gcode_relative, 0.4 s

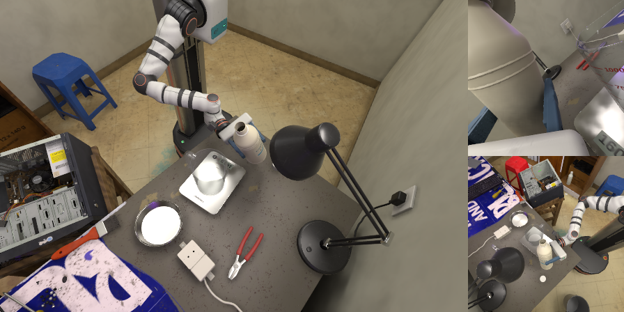R 503 -407 889, 91 -41 3, -37 -85 -39, 77. Camera 669 -783 1515, -25 47 -84, 84 54 5

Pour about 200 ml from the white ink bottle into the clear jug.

G91 G1 X-0.3 Y-17.5 Z3.0 A13.8 B-4.9 C-4.1 S67.4
